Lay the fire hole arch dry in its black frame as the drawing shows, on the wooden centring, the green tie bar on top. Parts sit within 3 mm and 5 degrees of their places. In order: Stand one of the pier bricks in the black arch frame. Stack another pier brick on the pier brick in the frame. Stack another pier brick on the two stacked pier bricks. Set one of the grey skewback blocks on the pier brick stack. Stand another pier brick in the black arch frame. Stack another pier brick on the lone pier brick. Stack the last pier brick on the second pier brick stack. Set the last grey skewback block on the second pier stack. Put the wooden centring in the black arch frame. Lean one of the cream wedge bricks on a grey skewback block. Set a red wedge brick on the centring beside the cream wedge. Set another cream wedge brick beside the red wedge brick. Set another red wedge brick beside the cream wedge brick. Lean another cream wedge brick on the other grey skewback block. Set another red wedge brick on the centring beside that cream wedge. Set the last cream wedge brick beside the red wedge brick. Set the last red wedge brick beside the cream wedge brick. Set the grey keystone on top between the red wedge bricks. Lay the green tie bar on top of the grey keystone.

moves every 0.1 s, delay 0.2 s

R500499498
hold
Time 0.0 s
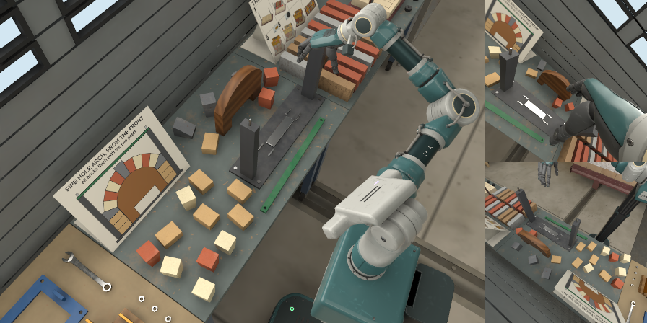C559 R552727475499600500410499544096t515488623i521606624m504606625r487607622l472604602e630707412

Ri501500500r500489501l500498501
Ri502500500m501500500r500458494l502476507
Rm502500500r502436467l506446496
Rm502500500r503447447l507438468
Ri501500500r502475452l504460454
hold
Rl501500485
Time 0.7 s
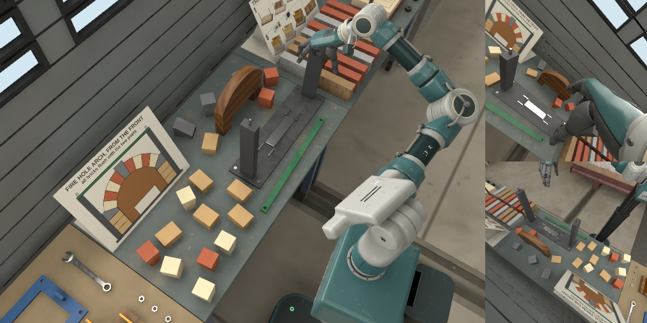C559 R552727475499600500410499544096t515488623i523606624m506606625r490540582l478542588e630707412

Rr500500498l501500497
R498501499l501500498
R493504498499501501500
R484510497497502501500l500500498e492510509
R472517494495503502500l500500498e486515515
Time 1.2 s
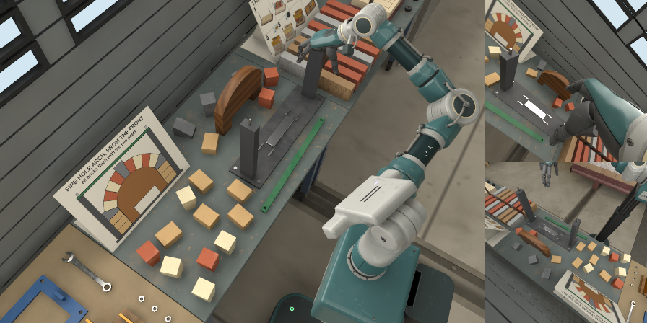C559 R552727475499600500410499544096t515488623i524605624m506606625r490540567l479539562e629707412

R459521491493503503500e481521519
R446523486492504503500e475522522
R435522480492504503500e466521526
R425518473493504503500e459517527
R419511464494503503500
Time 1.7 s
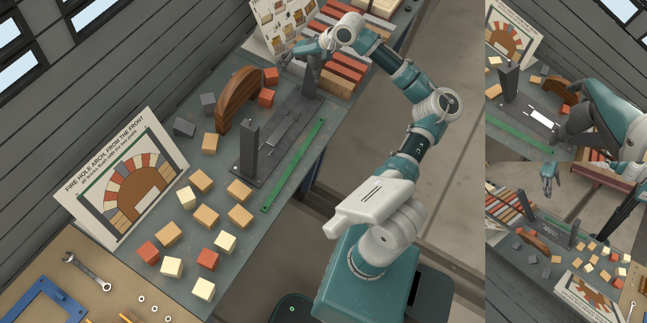C559 R533737471494599489413501550096t515488623i524605624m506606625r490540567l478539560e618716422

R418503454496503502500
R425496447498502500500
R438490445500502498500
R453486446503503496500
R466484450505505495500
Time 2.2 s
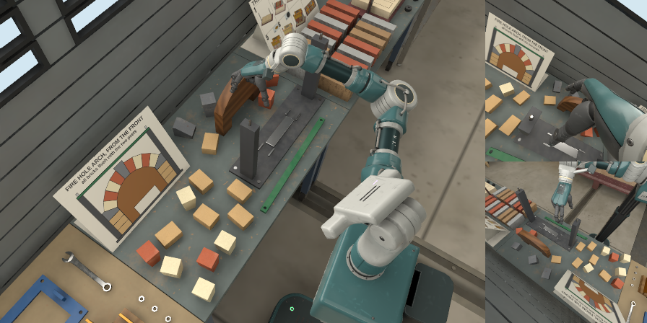C559 R494740450492598481415503553096t515488623i524605624m506606625r490540567l478539560e591722434

R476482456507505495500
R483483464508506496500
R488484471509506497500
R492486477509505498500
R495489483507504499500e497467498
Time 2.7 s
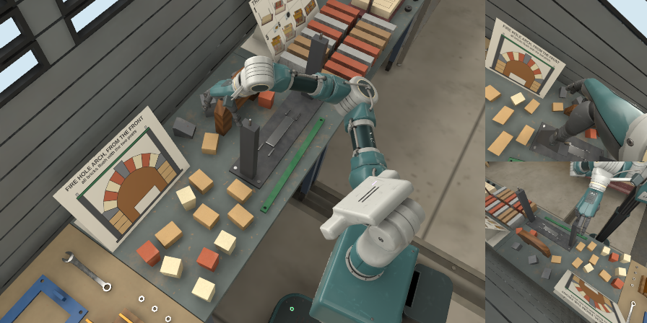C559 R479732429498600491421504561096t515488623i524605624m506606625r490540567l478539560e569721435

R497492489505503500500e523426492
R501494494e524438492
hold
hold
hold
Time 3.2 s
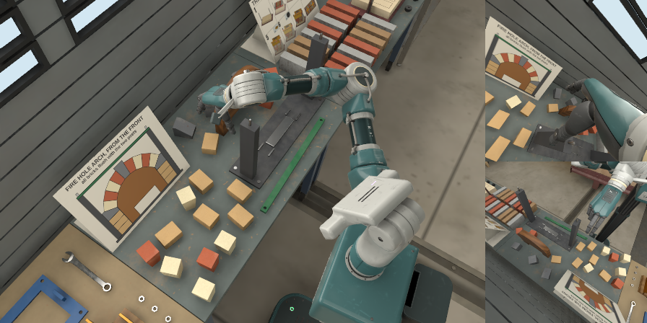C559 R476728423499600501424499565096t515488623i524605624m506606625r490540567l478539560e572701433

hold
hold
hold
hold
R502498496
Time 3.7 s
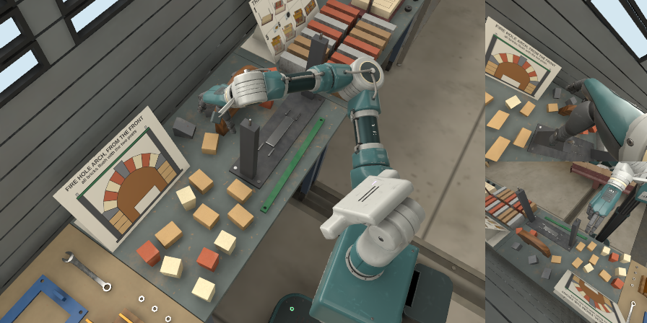C559 R476728424499600500424500565096t515488623i524605624m506606625r490540567l478539560e572701433

hold
hold
hold
R496500493t500504501i500493501m500496500
R491503488t500510501i500487501m500490500
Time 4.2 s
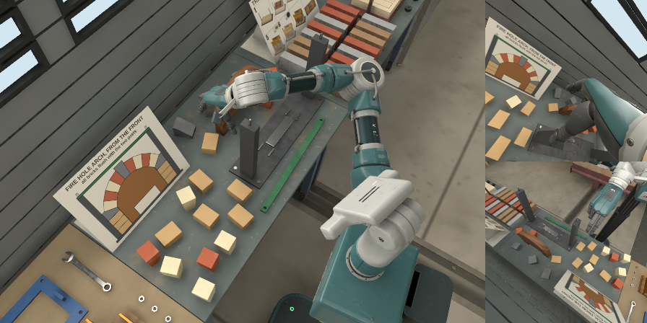C559 R477728423499600500424499565096t515488623i524605624m506606625r490540567l478539560e572701433

R485515482t500511501i500486501m500488500
R482529479t500512500i500495500m500488500
R481541476t500505500i500496500m500495500
R481545476t500505500m500495500e478508499
R481547476t500509501i500495500m500496500r500501499l501500499e476508498
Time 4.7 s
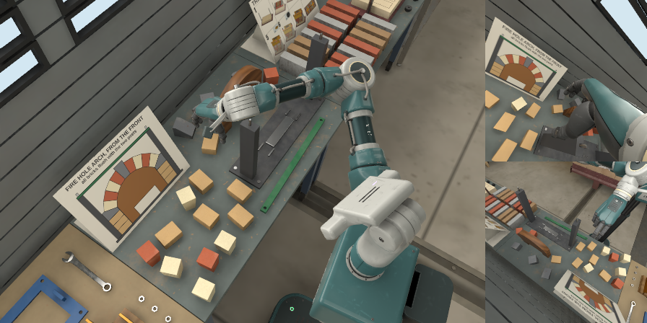C559 R469738415500600500424500565075t515502624i524592626m506592625r490540567l478539560e563702433

R481546475t500502500i500499500m500498500
R482546474
R481546474
R480545474
R480544473e466514490
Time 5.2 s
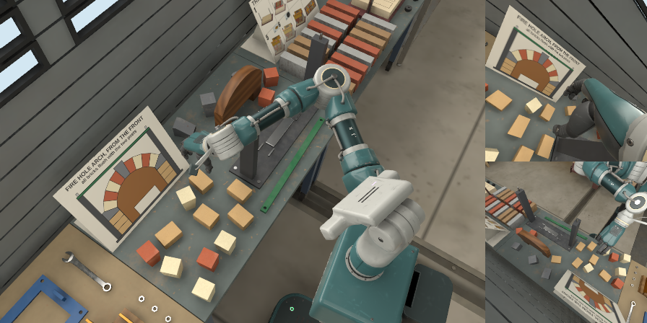C559 R459762403500600500424500566069t515505624i524589626m506590625r490541566l479539559e549707431

R479543472499501502500
R479542471498503503500
R479543473496504504500
R478544476495505505500e473528487
R478545478495505506500e476529485
